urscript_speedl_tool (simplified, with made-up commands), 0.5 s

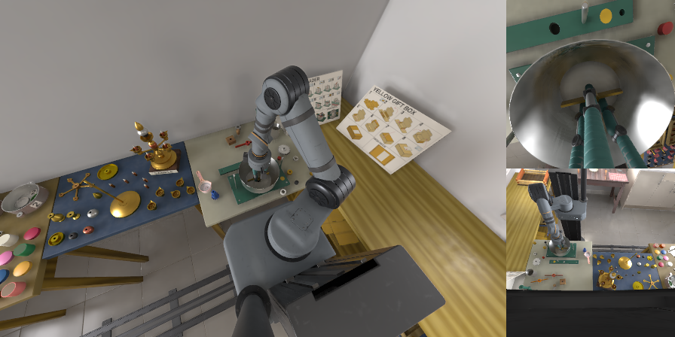R 28 766 432, 0 100 1, 61 -1 80, 27. Base. Head -22 58. Camera 822, 0 85 53, 100 0 0

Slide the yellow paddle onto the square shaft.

speedl(in_tool([0.000, 0.000, 0.000, 0.00, 0.00, 0.00]), a=5)
rq_move(174)
set_base([0.000, 0.000, 0.000])
set_head([0.00, 0.00])
